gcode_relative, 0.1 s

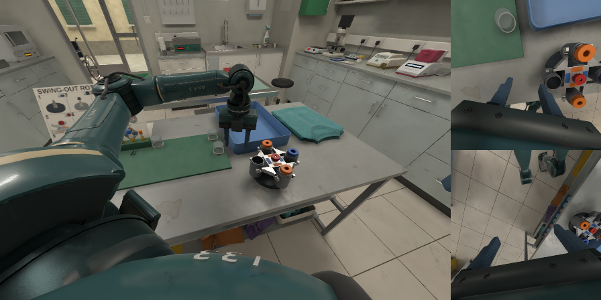R 370 -190 332, 0 0 -100, 0 100 0, 110. L 456 251 170, 1 0 -100, 47 -88 0, 53. Base. Head 35 41. Camera 98 48 492, 62 43 -66, 57 -82 0

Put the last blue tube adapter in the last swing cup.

T2 G91 G1 X-15.4 Y18.3 Z-0.1
